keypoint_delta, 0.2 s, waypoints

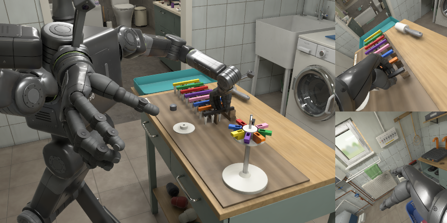R -50 217 367, 84 42 -34, -34 -8 -94, 96, tips 15 -12 123, 21 106 124, 4 106 125, -13 107 122, -28 104 102. L 234 649 1235, 17 98 5, 30 0 -95, 16, tips 15 -31 124, 21 -61 125, 4 -62 125, -12 -60 122, -28 -61 110. Base. Camera 724, -1 47 88, 100 3 0

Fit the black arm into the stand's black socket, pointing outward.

R500500500500500500500500500 L500502499497501508502501494t500498500i500505500m500505500r500505500l500506500
